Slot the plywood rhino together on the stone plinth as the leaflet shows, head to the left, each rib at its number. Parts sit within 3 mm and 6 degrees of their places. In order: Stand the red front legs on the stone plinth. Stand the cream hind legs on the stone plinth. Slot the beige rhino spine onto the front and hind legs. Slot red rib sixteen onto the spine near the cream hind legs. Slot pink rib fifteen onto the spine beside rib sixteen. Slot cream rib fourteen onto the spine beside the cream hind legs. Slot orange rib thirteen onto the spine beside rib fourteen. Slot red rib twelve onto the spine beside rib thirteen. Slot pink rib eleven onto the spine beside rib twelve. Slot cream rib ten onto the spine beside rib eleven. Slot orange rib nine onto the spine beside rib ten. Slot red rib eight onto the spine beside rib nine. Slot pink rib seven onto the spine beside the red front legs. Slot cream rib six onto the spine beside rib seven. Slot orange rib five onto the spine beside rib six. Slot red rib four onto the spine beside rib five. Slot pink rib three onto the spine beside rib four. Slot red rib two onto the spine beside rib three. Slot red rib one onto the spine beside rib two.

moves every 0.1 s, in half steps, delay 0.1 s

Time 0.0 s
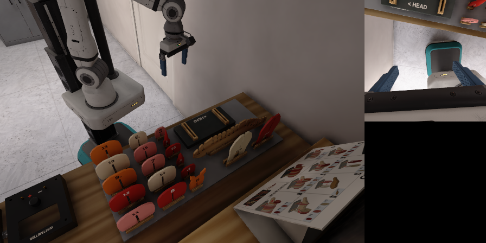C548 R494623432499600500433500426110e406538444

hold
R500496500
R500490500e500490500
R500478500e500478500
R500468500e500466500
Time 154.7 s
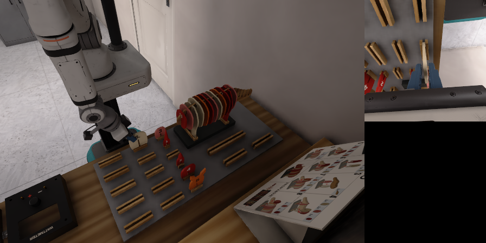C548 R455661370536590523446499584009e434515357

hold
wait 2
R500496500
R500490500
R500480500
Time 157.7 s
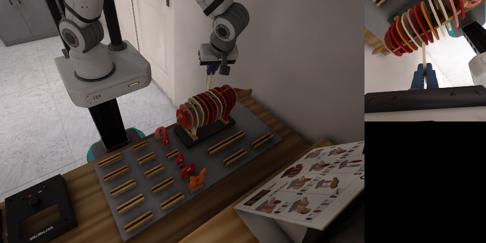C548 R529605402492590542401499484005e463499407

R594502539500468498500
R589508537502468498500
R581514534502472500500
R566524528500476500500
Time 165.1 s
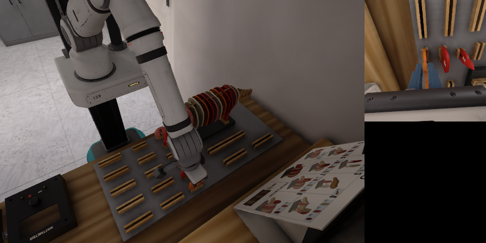C548 R511657326514598511446498584012e466526364

hold
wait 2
R500504502500500500512
R502510502
R502518502
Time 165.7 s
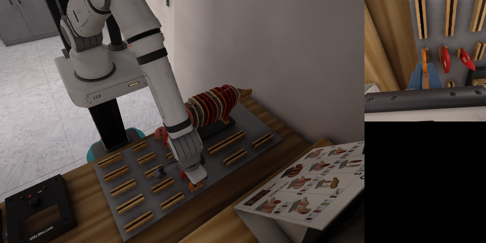C548 R511658326514598510446499584012e466527364

R504522501
R502524504
R502520504
R502514502
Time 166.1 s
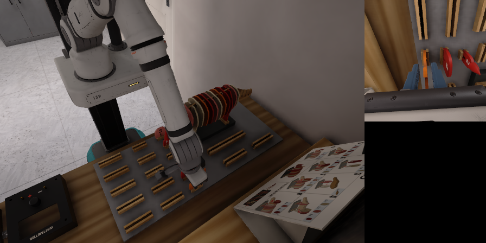C548 R512662326514598511446499584024e468530362

R502508500
R500504500
hold
hold
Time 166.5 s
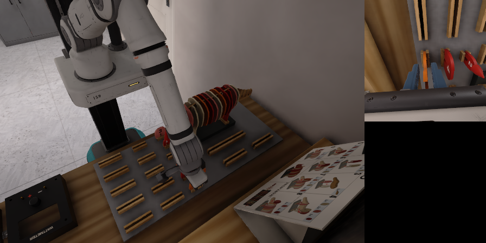C548 R512664326514598511446499584024e468531362

hold
R500500500500500500476
hold
hold
hold
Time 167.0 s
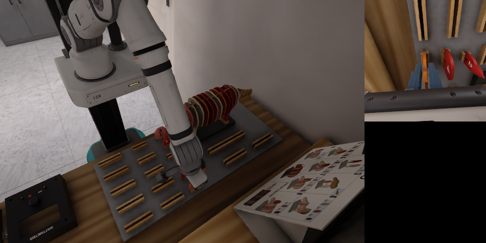C548 R512665326514598511446499584009e468532362

hold
hold
R500496502
R500488502
R500476500
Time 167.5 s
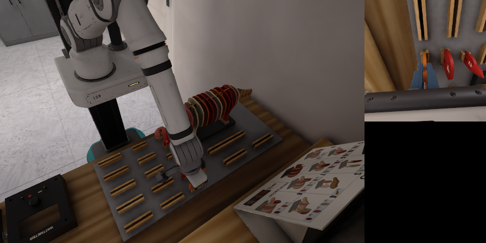C548 R512664326514598511446499584006e468531362

R500464500500498500500
R503452508500492500500
R508440519500482500500
R519434536500472500500
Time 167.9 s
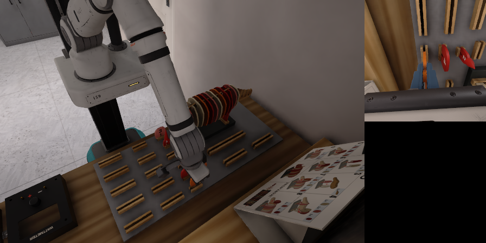C548 R513656327514598511443499582006e467527364

R529430553500466500500
R537434566500464500500
R542438573502464500500
R544444577502462502500
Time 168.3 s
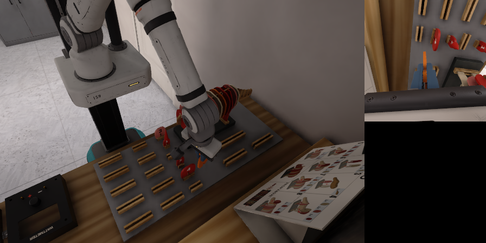C548 R519642339511598513425499566006e466517374

R544448579500462500500
R547450581500464500500
R545452583502464500500
R547456581502462500500
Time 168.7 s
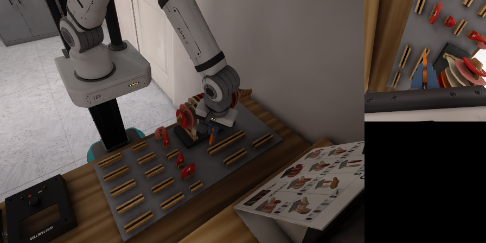C548 R529630356506598516410499543006e469511385

R549458581500462500500
R549458583500464500500
R547460585502464500500
R547462585502462500500
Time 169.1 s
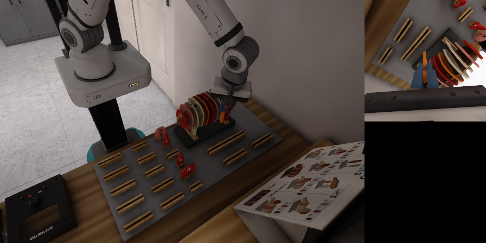C548 R539622374501598517401499516006e471508396

R549462585500462500500
R549464586500464500500
R549468586502464500500
R549474586502464500500
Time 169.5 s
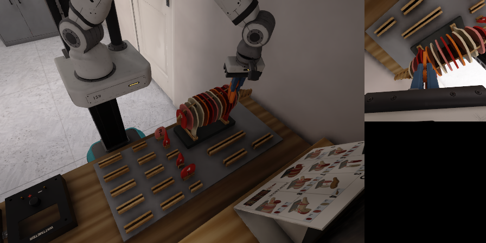C548 R549614392496598517401498489006e475508405

R549480586500462500500
R549490585500464500500
R547504581502466500500
R539520566502470498500
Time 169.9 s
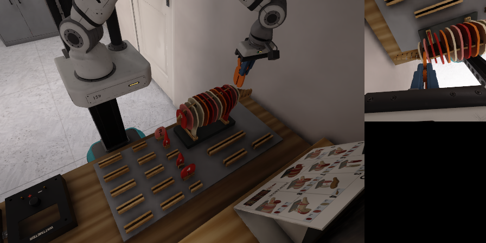C548 R560610410492598516407498462006e481511414

R526534543500476498500
R513536523500484500500
R503530508500490500500
R500516502
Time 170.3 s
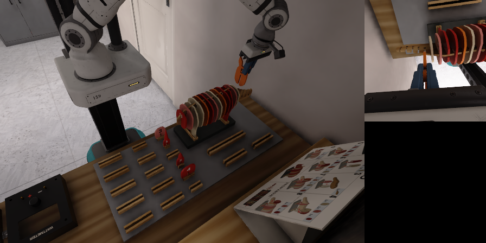C548 R564617418489598515415499448006e488517419

hold
R500500500
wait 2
R500502500
R500506500
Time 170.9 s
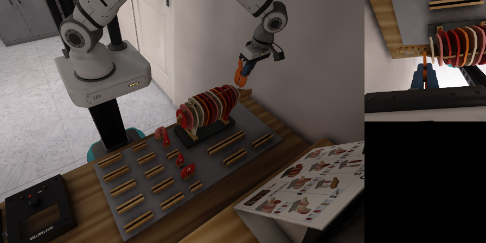C548 R564619418490598515415499447006e488518419

R500518500
R500530500
R500538500
R500540500
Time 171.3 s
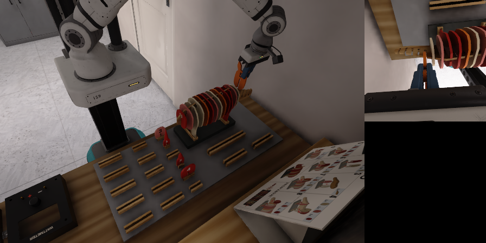C548 R564622418490598515415499447006e490519419

R498538500
R500536500
R500534500
R500534500
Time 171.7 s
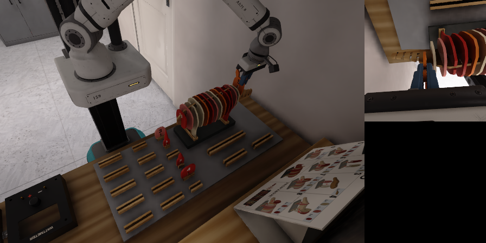C548 R564630418490598515415499447006e492523418

R500536500
R500536500
R498534500
R500524500
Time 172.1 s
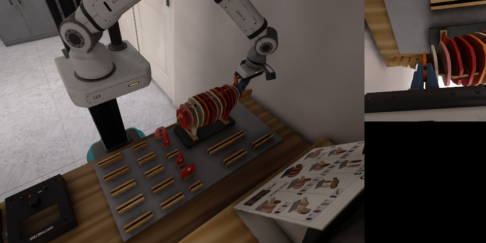C548 R564638418490598515415499447006e495527418

R500512500
R500504500
hold
hold
R500502500500498500510
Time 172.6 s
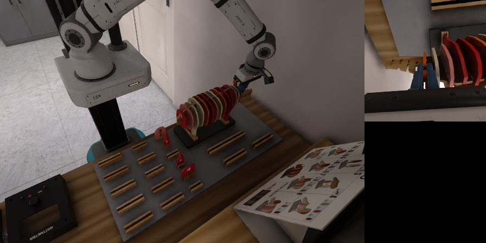C548 R564641418490598515415499447006e496528418

R500502500500498500507
hold
hold
R500492500
